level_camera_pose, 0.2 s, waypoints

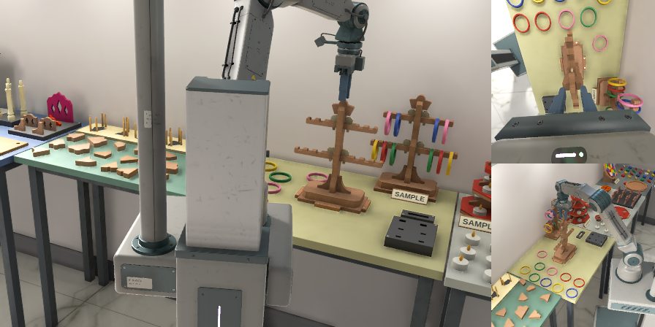R 297 359 1513, 0 100 0, 40 0 92, 28. Base. Camera 692, 1 36 93, 100 -4 0
R574590628500600500540500592028 B500500500

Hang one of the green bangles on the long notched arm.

R569583630500600500531500595028
